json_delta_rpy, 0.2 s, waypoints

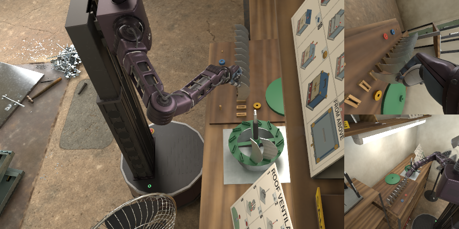R 448 -181 127, 49 -5 -87, 11 99 0, 0, tips 13 32 104, 14 43 105, 6 37 57, -8 33 51, -18 33 47. Base. Camera 379 -1284 1356, -13 62 -77, 98 -2 -18

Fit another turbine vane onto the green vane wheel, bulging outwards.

{"arm": {"position": {"x": 0.0, "y": 0.1, "z": 13.6}, "rotation": {"roll": -0.1, "pitch": 0.1, "yaw": -0.2}, "grip": 0.01, "thumb": {"thumb_x": 1.1, "thumb_y": 7.7, "thumb_z": -2.7}, "index": {"index_x": 1.5, "index_y": -7.6, "index_z": -3.0}, "middle": {"middle_x": 0.0, "middle_y": 0.0, "middle_z": -1.4}, "ring": {"ring_x": 0.0, "ring_y": 0.1, "ring_z": -0.9}, "little": {"little_x": 0.1, "little_y": 0.0, "little_z": -1.0}}, "base": {"forward": 0.0, "left": -0.1, "turn_left": 0.0}}
